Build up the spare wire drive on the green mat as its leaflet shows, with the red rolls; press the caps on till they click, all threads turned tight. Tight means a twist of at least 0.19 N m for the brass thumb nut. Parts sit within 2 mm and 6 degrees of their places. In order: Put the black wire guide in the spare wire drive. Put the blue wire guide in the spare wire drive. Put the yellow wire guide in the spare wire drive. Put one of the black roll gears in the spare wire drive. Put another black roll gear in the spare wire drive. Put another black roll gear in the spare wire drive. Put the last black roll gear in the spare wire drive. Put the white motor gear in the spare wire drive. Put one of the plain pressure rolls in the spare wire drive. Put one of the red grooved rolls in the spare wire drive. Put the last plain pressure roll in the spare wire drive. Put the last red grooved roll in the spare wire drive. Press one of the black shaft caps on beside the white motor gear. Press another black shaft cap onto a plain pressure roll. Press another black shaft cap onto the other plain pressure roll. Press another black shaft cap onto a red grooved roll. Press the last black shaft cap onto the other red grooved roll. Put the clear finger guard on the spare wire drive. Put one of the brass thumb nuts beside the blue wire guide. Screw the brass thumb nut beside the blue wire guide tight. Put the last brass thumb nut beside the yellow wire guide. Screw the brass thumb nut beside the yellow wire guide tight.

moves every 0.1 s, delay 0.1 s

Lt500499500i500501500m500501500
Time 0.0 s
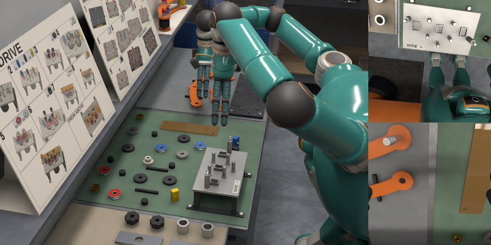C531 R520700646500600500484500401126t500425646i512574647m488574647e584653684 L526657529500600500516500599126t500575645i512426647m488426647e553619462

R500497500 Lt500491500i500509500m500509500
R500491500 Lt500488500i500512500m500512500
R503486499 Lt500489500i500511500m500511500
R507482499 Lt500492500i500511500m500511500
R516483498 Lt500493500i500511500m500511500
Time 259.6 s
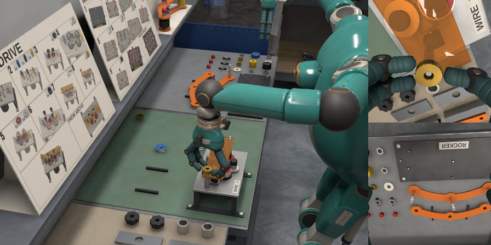C531 R579668699500600500477500403126t500425646i512574647m488574647e633632746 L517700515500600500571500430025t500521629i512480630m488479630e584633482

Lt500503500i500504500m500505500
L500500501500502500500i500504500m500500501
L500500500500504500500t500501500i500499500m500501500
L500500500500507500500t500494498i500503499m500504498
L500500500500511500500t500489495i500506497m500508496
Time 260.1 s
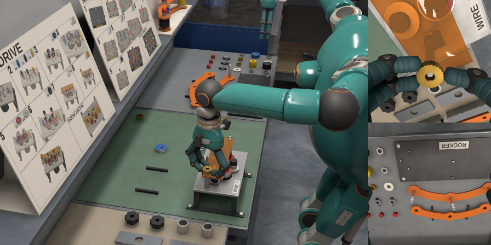C531 R579668699500600500477500403126t500425646i512574647m488574647e633632746 L517700516500600500569500427023t500523629i512484630m488483631e584633482

L500500500500520500500t500488494i500508496m500509495
L500500500500530500500
L500499500500541500500t500491496i500507497m500508496
L500499500500550500500m500508497e500497501
L499499500500555500500t500490496m500509497
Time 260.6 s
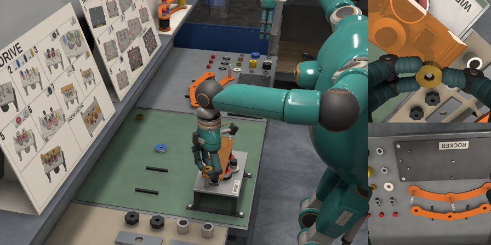C531 R579668699500600500477500403126t500425646i512574647m488574647e633632746 L517701516500600500528500404018t500519629i512485629m488484630e584633482

L499500501500556500500t500489495i500508497m500510496
L500500501500556500500t500488494i500509496m500511495
L500500501500556500500t500487493i500510495
L500500501500556500500
L500500501500556500500
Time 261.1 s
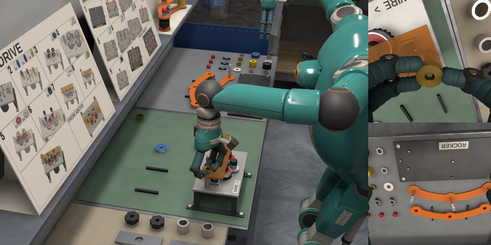C531 R579668699500600500477500403126t500425646i512574647m488574647e633632746 L517701516500600500430500428017t500519629i512485630m488485630e584633482

L500500501500556500500
L500500501500556500500
L500500502500556500500
L500500502500556500500
L500500502500556500500
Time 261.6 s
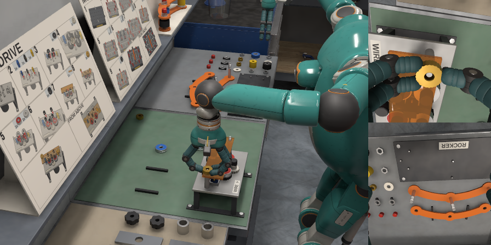C531 R579668699500600500477500403126t500425646i512574647m488574647e633632746 L517701516500600500403500525017t500519629i512485630m488485630e584633482

L501500501500556500500e501498500
Re497504500 L501500501500555500500
L501500501500556500500
L501500501500556499500
L501500501500556499500
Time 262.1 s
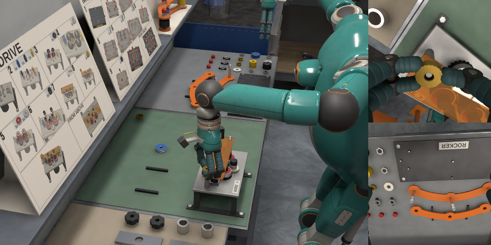C531 R579669699500600500477500403126t500425646i512574647m488574647e632633746 L517701516500600500475500597017t500519629i512485630m488485631e584633482

L501500501500556500500
L501500501500556500500
L501500500500557500500
L499500501501557500500e501497501
L498500503501556500500i500514494m500505497
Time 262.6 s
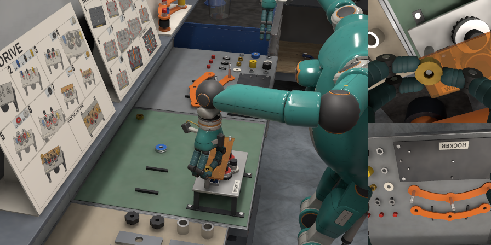C531 R579668699500600500477500403126t500425646i512574647m488574647e632633746 L518701515500600499572500570016t500518629i512482630m488489630e584634482

L497499504501554500500t500488494i500517492m500504498
L498498505500541500500
L498498506500528500500i500520491m500501500
L499498507500522500500t500488494m500498501
L500499502500496500500
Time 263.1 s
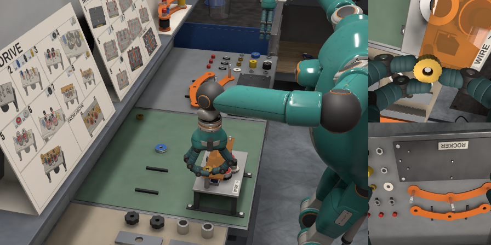C531 R579668699500600500477500403126t500425646i512574647m488574647e632633746 L517701514500600500600500495012t500516628i512480631m488495627e584633482

L501500502500488500500i500521489
hold
hold
hold
L499499507500508499500
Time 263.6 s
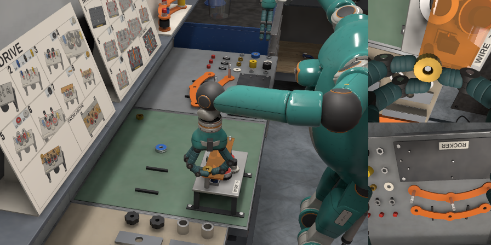C531 R579668699500600500477500403126t500425646i512574647m488574647e633633746 L517701514500600500600500498012t500516629i512480631m488494628e585633482

L499499510500516499500
L499499510501523500500m500498502
L500499510501527500500
L501498509500519500500
Li500517493m500502497
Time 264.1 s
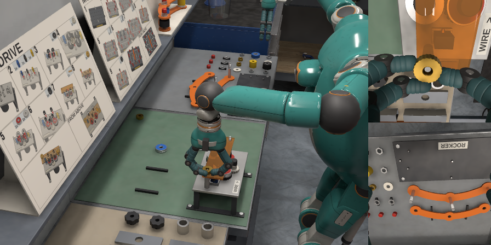C531 R579668698500600500477500403126t500425646i512574647m488574647e632633746 L517701514500600500595500468011t500516629i512480632m488495628e584634482

hold
L501499502500500500500
hold
hold
hold
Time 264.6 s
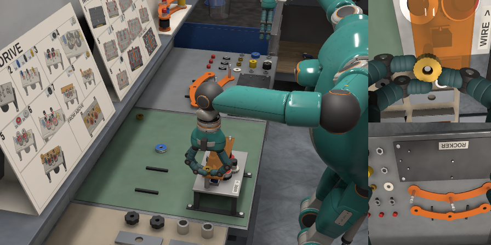C531 R579668699500600500477500403126t500425646i512574647m488574647e633633746 L517701514500600500593500463011t500516629i512480632m488496627e584634482

hold
L500500501500500500500
hold
hold
Lm500501499
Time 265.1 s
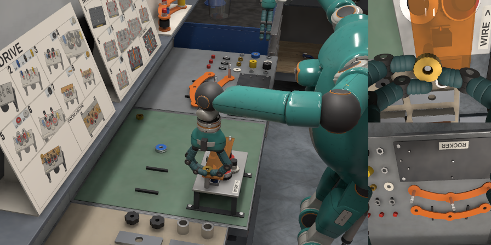C531 R579668699500600500477500403126t500425646i512574647m488574647e633633746 L517701514500600500593500463011t500516629i512480632m488496627e584634482

L500500500500500500500
hold
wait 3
L500500501t500494497i500509497m500501500
L501499502499500500500t500501500i500501500m500499500
L501499503t500502500i500499500m500498500
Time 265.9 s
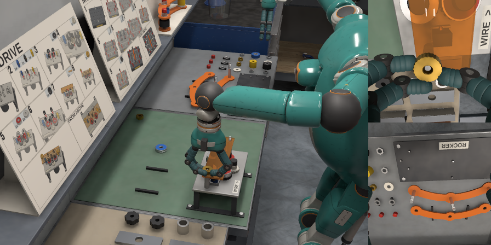C531 R579668699500600500477500403126t500425646i512574647m488574647e633633746 L517701514500600500593500464011t500516629i512480632m488496627e585633482

Lt500503500i500498500m500497500
Lt500503500i500497500m500496500
Lt500507500i500493499m500486501
Lt500508501i500491498m500483502
Li500496498m500482502
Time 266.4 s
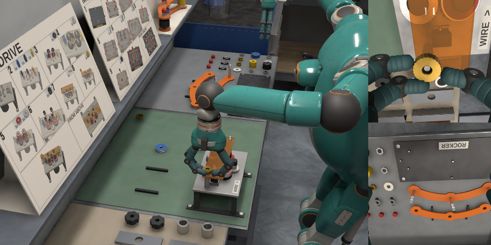C531 R579668699500600500477500403126t500425646i512574647m488574647e633633746 L517701514500600500593500464021t500521629i512475632m488491627e585633482

Li500501499m500485502
Lm500494502
L500500499i500503500m500499501
hold
L500497500
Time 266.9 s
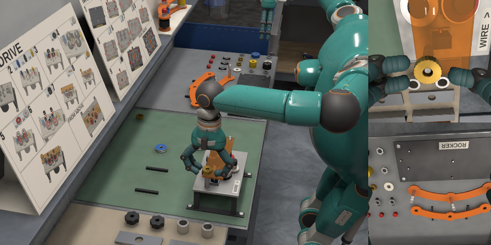C531 R579668699500600500477500403126t500425646i512574647m488574647e633633746 L517701514500600500593500463037t500527630i512473631m488473630e584633482

L500491500
L500487500
L500486500
L500489500
hold
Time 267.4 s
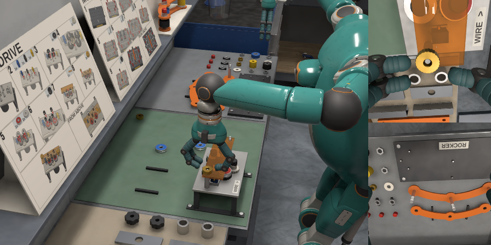C531 R579668699500600500477500403126t500425646i512574647m488574647e633633746 L517695514499600499593500463036t500527630i512474631m488473630e585632482

hold
hold
L499497504
L496495510501498499500
L491498520502496499500
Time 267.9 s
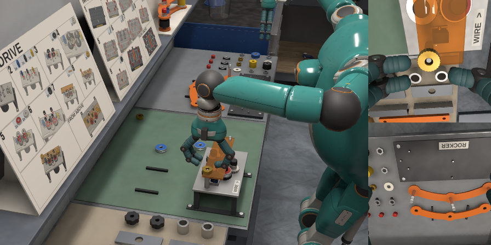C531 R579668699500600500477500403126t500425646i512574647m488574647e633633746 L517694515500600500593500464036t500527630i512474631m488473630e584632482

L486503530503493500500
L482508541504490500500
L479511549505487500500
L477513552507484501500
L477514552508481502500
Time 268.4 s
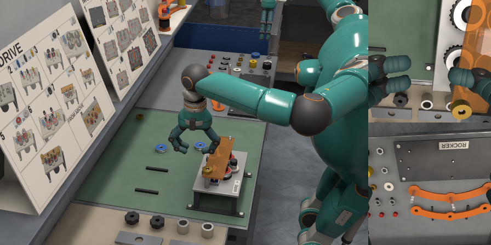C531 R579668699500600500477500403126t500425646i512574647m488574647e633633746 L507697537500600507598501482036t500527630i512474631m488473630e571640488

L477514553508480503500
L477514553508479503500i500499500e476513523
L478514553509478504500e479512523
L478514553509477505500e480513523
L478515553508477506500
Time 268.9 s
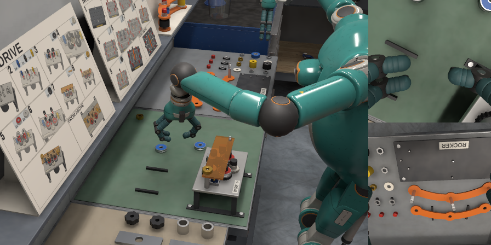C531 R579668699500600500477500403126t500425646i512574647m488574647e633633746 L495704566489597521597507522037t500527630i512473631m488473630e557648501

L478516553508477507500
L477513553507476508500
L478515552507476508500
L478515553506477508500
L477515554505478508500
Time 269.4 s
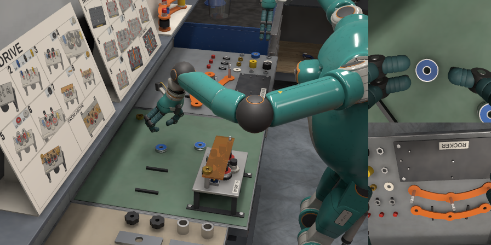C531 R579668699500600500477500403126t500425646i512574647m488574647e632633746 L482713596467591524577511563037t500527630i512473631m488473630e546657518

L477516554504479509500
L477516553503480509500
L476515553502482508500
L476515552502484507500
L478514545501487506500
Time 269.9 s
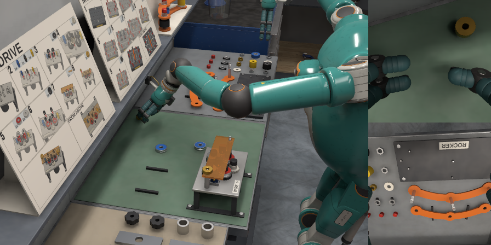C531 R579668699500600500477500403126t500425646i512574647m488574647e632633746 L469721626448584514548515587037t500527630i512473631m488473630e539664550

L480512536500490505500
L483508523500493504500
L486505511500496502500
L491502502
L497501500
